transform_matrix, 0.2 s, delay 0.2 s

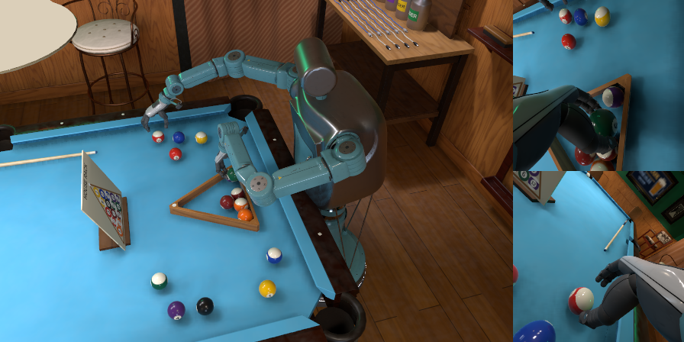R 671 -459 838, 0 0 -100, 100 0 0, 63, tips 15 8 125, 21 86 126, 4 86 126. L 411 -66 846, -38 33 -87, -66 57 50, 51, tips 16 -13 124, 21 -80 125, 4 -79 125. Base. Camera 684 1186 2063, -20 -70 -68, -96 27 1
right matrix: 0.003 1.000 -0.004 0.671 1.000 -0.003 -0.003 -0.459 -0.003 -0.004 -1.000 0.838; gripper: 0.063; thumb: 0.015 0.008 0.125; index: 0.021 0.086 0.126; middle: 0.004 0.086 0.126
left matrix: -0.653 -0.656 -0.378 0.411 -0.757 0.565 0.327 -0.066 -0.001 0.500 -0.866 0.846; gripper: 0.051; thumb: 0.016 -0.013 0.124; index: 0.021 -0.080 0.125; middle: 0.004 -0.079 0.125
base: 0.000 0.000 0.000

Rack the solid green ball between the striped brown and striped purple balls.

right matrix: 0.003 1.000 -0.004 0.670 1.000 -0.003 -0.003 -0.459 -0.003 -0.004 -1.000 0.838
left matrix: -0.653 -0.658 -0.374 0.414 -0.757 0.560 0.337 -0.065 -0.012 0.503 -0.864 0.822; gripper: 0.037; thumb: 0.017 -0.027 0.122; index: 0.020 -0.070 0.124; middle: 0.004 -0.074 0.124
